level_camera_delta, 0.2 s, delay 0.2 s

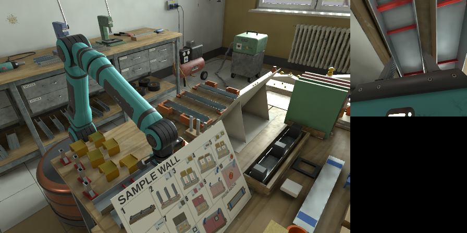R -58 647 565, 0 100 0, -70 0 72, 59. Base. Camera 664, -2 53 85, 100 4 0

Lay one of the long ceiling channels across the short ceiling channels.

R500436511500500500490
